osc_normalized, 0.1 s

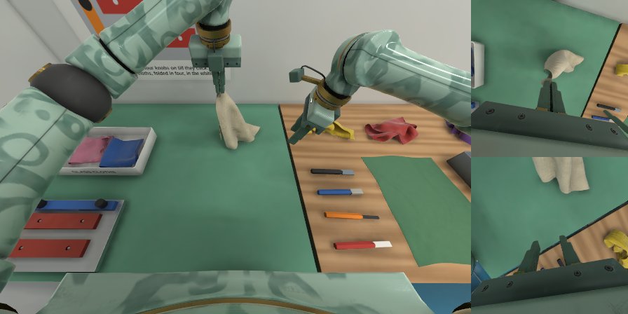R 478 -168 963, 9 25 -96, 94 -34 0, 40. L 580 42 1041, 14 0 -99, 0 -100 0, 2. Base. Head 0 55. Camera 168 0 1290, 57 0 -82, 0 -100 0

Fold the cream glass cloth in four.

[0.000, 0.000, 0.000, 0.000, 0.000, 0.000, 0.28, -0.025, 0.013, 0.069, 0.004, 0.008, 0.005, 0.93, 0.000, 0.000, 0.000, 0.000, 0.000]
